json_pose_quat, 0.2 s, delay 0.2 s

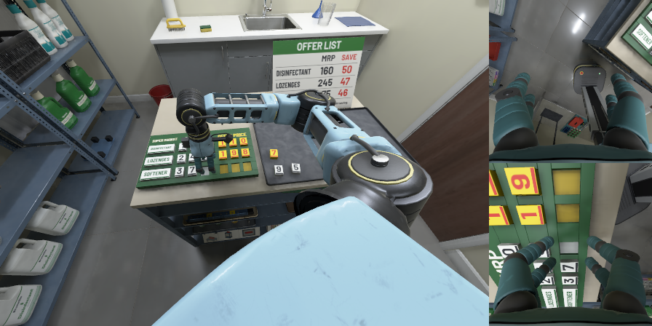R 440 -160 72, 1 0 -100, -83 55 -1, 46, tips 19 -31 131, 19 31 131, -19 31 131, -19 -31 131. L 473 274 276, 0 0 -100, 0 -100 0, 112, tips 19 66 131, 19 -66 131, -19 -66 131, -19 66 131. Base. Head -40 54. Camera 110 -46 527, 44 -38 -81, -64 -77 0
{"right": {"position": [0.440, -0.160, 0.072], "rotation": [0.004, -0.473, 0.881, -0.001], "gripper": 0.046, "thumb": [0.019, -0.031, 0.131], "index": [0.019, 0.031, 0.131], "middle": [-0.019, 0.031, 0.131], "ring": [-0.019, -0.031, 0.131]}, "left": {"position": [0.473, 0.274, 0.276], "rotation": [0.001, 1.000, 0.000, -0.002], "gripper": 0.112, "thumb": [0.019, 0.066, 0.131], "index": [0.019, -0.066, 0.131], "middle": [-0.019, -0.066, 0.131], "ring": [-0.019, 0.066, 0.131]}, "base": [0.000, 0.000, 0.000], "head": [-0.698, 0.948]}

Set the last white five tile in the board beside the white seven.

{"right": {"position": [0.374, -0.244, 0.074], "rotation": [0.001, -0.446, 0.895, 0.001], "gripper": 0.047, "index": [0.019, 0.032, 0.131]}, "left": {"position": [0.472, 0.273, 0.277], "rotation": [0.000, 1.000, 0.000, -0.001]}}
